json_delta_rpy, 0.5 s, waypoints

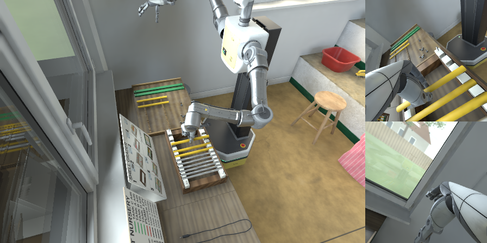R 589 -353 493, 43 0 -90, 89 -15 43, 104, tips 9 -10 133, 25 112 135, 7 113 135, -11 113 131. L 539 461 106, 0 20 -98, -1 98 20, 3, tips 16 -37 134, 18 -64 135, 7 -49 68, -11 -47 60. Base. Camera 809 1207 1101, -20 -66 -73, -96 28 0

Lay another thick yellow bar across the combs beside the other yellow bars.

{"right": {"position": {"x": -0.5, "y": -0.2, "z": 0.2}, "rotation": {"roll": 0.1, "pitch": 0.0, "yaw": 0.0}, "thumb": {"thumb_x": 0.0, "thumb_y": 0.2, "thumb_z": 0.1}, "index": {"index_x": 0.0, "index_y": -0.1, "index_z": 0.0}, "middle": {"middle_x": 0.0, "middle_y": -0.1, "middle_z": 0.0}, "ring": {"ring_x": 0.0, "ring_y": -0.1, "ring_z": 0.0}}, "left": {"position": {"x": -0.1, "y": -1.4, "z": -2.1}, "rotation": {"roll": 0.5, "pitch": -0.1, "yaw": 0.0}, "grip": 0.00, "thumb": {"thumb_x": 0.8, "thumb_y": -9.8, "thumb_z": -2.8}, "index": {"index_x": 1.6, "index_y": 11.7, "index_z": -3.9}, "middle": {"middle_x": 0.0, "middle_y": 0.0, "middle_z": -0.1}, "ring": {"ring_x": 0.0, "ring_y": 0.0, "ring_z": -0.1}}}
